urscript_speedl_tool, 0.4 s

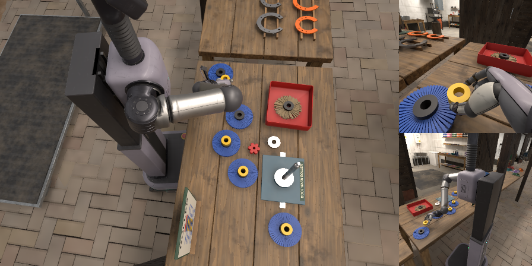R 42 1080 714, 10 71 70, 99 0 -14, 23, tips 13 14 105, 13 62 105, 6 37 53, -9 35 47. Base. Camera 1141, -7 92 37, 100 8 0

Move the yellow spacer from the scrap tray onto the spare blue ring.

speedl(in_tool([0.069, -0.055, 0.097, 0.00, 0.00, 0.00]), a=5)
rq_move(229)
set_thumb([0.000, 0.000, 0.000])
set_index([0.000, 0.000, 0.000])
set_middle([0.000, 0.000, 0.000])
set_ring([0.000, 0.000, 0.000])
set_base([0.000, 0.000, 0.000])
